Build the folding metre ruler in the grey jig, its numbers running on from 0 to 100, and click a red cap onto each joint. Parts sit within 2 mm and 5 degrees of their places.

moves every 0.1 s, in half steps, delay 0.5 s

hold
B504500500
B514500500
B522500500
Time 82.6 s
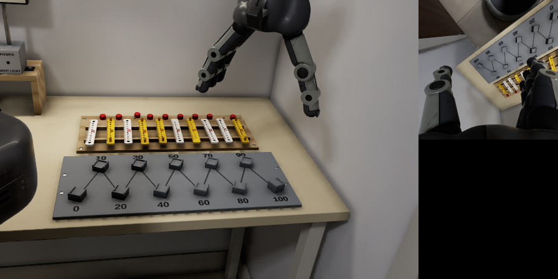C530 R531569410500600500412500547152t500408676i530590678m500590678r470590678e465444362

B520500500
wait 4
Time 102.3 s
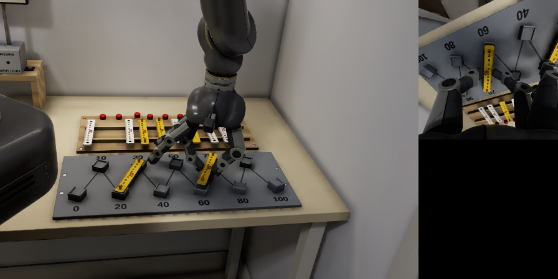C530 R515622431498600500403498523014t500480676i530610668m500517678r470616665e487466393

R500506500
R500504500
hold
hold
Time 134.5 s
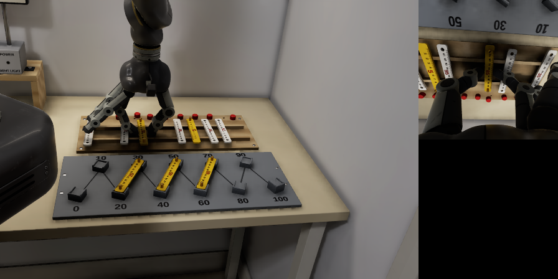C530 R476625470497600500402498480021t500477676i530625657m500521678r470620662e468474414

hold
Rt500500501m500499500r500502498
Rt500504500m500496500
hold
Rt500505500m500496500
Rt500499500m500501500
Rt500502499i500497503m500496498r500501499
Ri500493506r500498501
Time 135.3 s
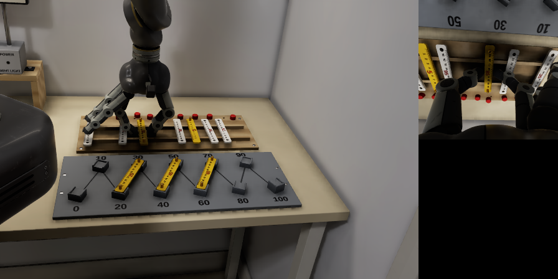C530 R476625470498600500402498481020t500477676i530625657m500521678r470623659e468475414

R500492497t500503499i500493506m500496499r500497503
R502474496i500495504r500498502
R518460488i500495504
R540456476500504500500i500495504r500499501
R561464464498510501500
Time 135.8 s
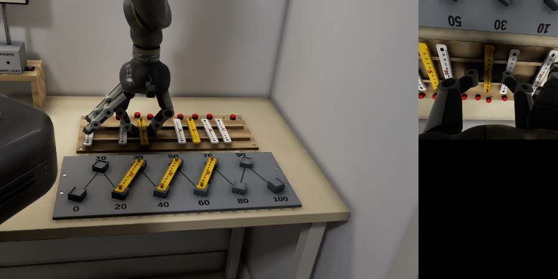C530 R476625470498600500402498480016t500479676i530625657m500518678r470622659e468475414

R576474455498514501500e528478465
R582482452500516500500
R584488451500516500500
R584494448500516500500
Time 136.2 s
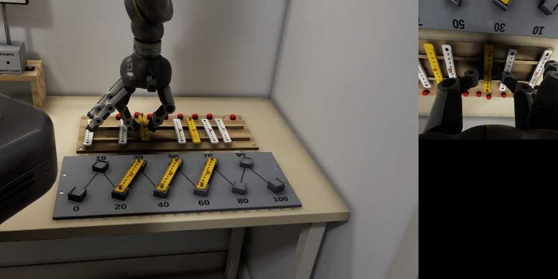C530 R479619468498600500402498481015t500479675i530616664m500518678r470618663e469469409

R584498448500518500500
R584502448499518498500
R585504450499518498500
R584510451500520500500
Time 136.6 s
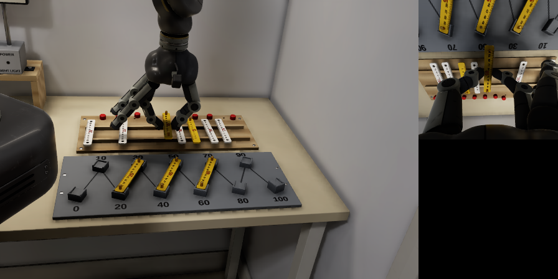C530 R493614459498600500401498490015t500479675i530613666m500518678r470617664e474466403

R583514450500520500500
R572518455500518500500
R555522466500516500500e526520494
R535526480499512498500
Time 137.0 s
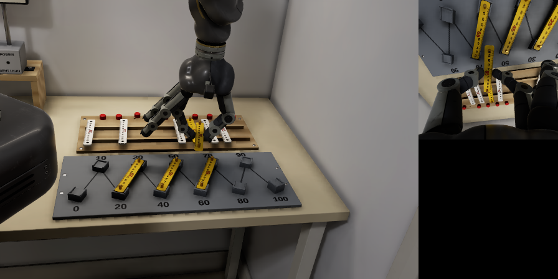C530 R514614446498600500400498505015t500479675i530613666m500518678r470617664e485466394

R517524492
R505518496
R502508499
hold
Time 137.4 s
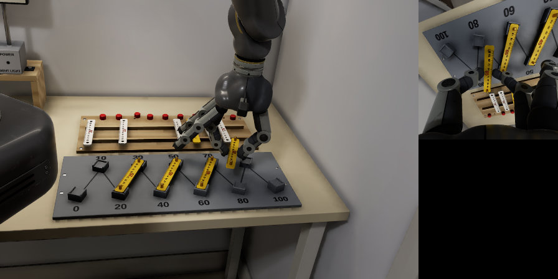C530 R531617436497600501402497519015t500479675i530613666m500518678r470617664e494470390

hold
hold
R500504500501500502500
R500508500
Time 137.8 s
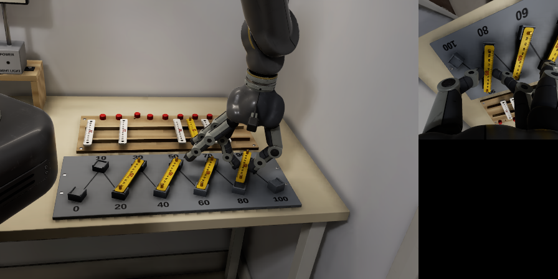C530 R534621434498600500403498523015t500479675i530613666m500518678r470617664e495473392

R502510499
R500508500
R500508500
R500508500
R500506500
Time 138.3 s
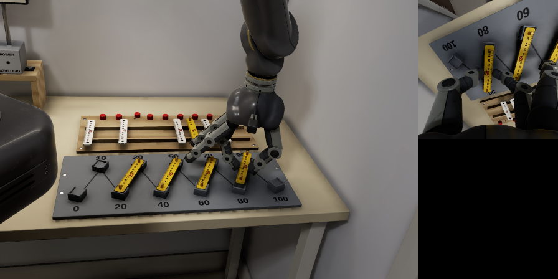C530 R534622434497600501403497523015t500479675i530613666m500518678r470617664e496474391

R500504500
hold
hold
Rt500502500m500497499
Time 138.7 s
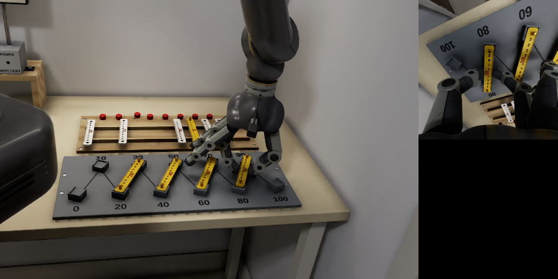C530 R535624434497600501403497523015t500479675i530613666m500518678r470617664e497475392

R500500500t500501500m500499500
R500498500t500499500m500501500
Rt500498500m500502500
Rt500496500m500503500
R498494501m500503500
R497480502i500504497m500503500r500503498
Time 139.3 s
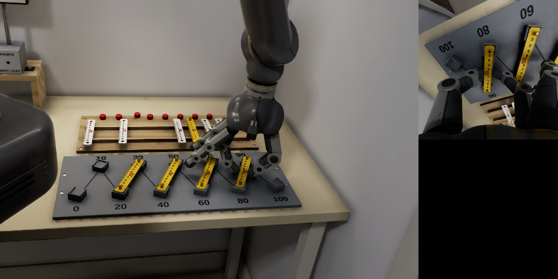C530 R535625434497600501403497523015t500480676i530613666m500518678r470617664e497475392

R495464507t500498500i500508494r500505496
R483456527500496500500i500509493r500506495
R467460549500490500500i500507494m500501500r500505495
R455470569500484500500r500503497
R446480579500480500500i500503497r500503497
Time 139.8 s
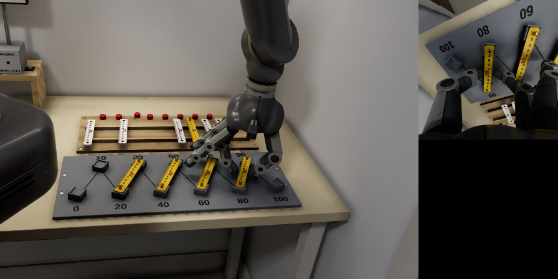C530 R534624434497600501403497523022t500476676i530613666m500521678r470617664e496474392

R442490585500478500500r500503497
R442496587500476500500i500503497
R443504586500474500500i500504496
R444508583500474500500r500503497
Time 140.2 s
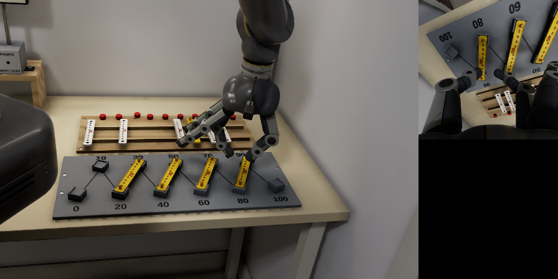C530 R531616440497600501402497519025t500475676i530622660m500523678r470622659e492470392

R452512569500478500500r500503497
R464516554500482500500r500503497e482526535
R478520533500488500500r500506494
R488520517500494500500r500507494
